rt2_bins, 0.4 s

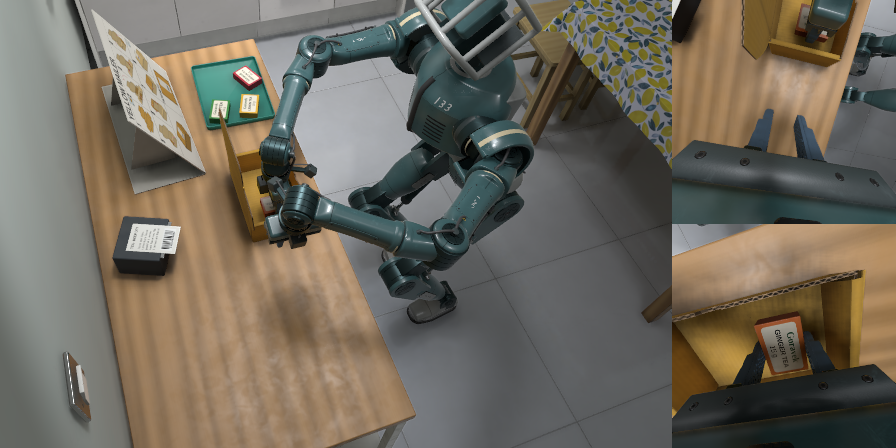R 533 46 839, 1 0 -100, 2 100 0, 51. L 561 242 981, 3 -26 -97, -100 1 -4, 30. Base. Camera 769 920 2120, -24 -50 -83, -94 34 6

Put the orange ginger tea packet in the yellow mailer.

0 128 128 116 128 128 128 107 128 128 128 128 128 128 185 128 128 128
